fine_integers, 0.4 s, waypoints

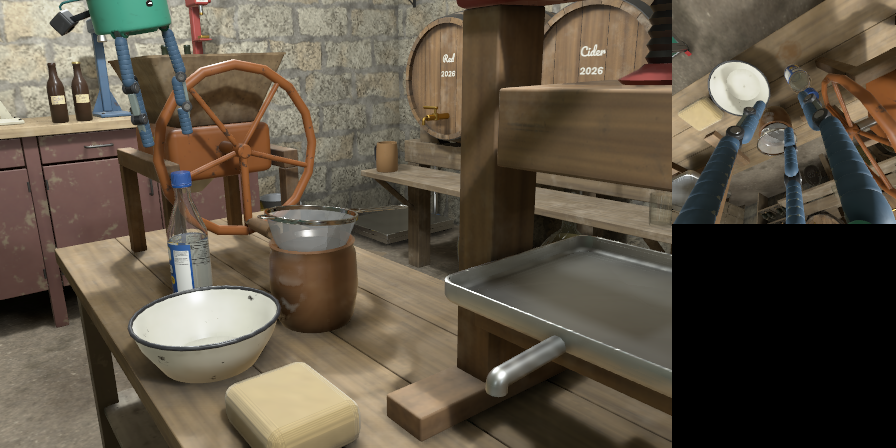R 572 730 311, 14 7 -99, -27 96 3, 60. Camera 330 -104 387, 52 81 -26, 83 -55 -4
57234,73037,31123,-4000,29602,772,6000

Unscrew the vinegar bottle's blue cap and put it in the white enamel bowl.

59829,78999,28735,-9424,27594,-1463,6000
